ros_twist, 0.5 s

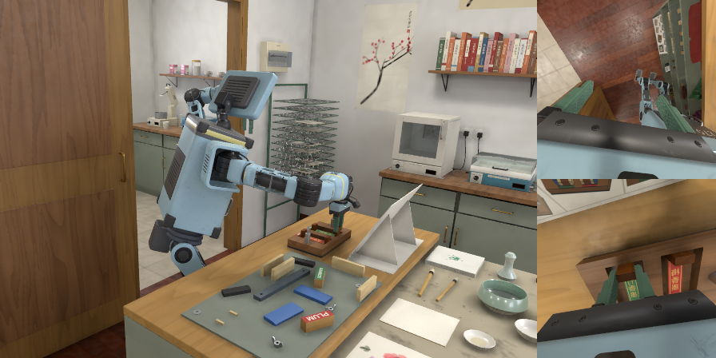R 526 -306 70, -1 1 -100, -82 -57 0, 29. L 304 373 402, 0 0 -100, 0 -100 0, 110. Base. Camera -364 -1817 742, 33 91 -26, 94 -33 4

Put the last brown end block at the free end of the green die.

right_twist: {linear: {x: 0.000, y: 0.001, z: -0.022}, angular: {x: -0.01, y: -0.02, z: 0.00}}
right_gripper: {position: 0.022}
left_twist: {linear: {x: 0.000, y: 0.000, z: 0.000}, angular: {x: 0.00, y: 0.00, z: 0.00}}
left_gripper: {position: 0.110}
cmd_vel: {linear: {x: 0.000, y: 0.000}, angular: {z: 0.000}}
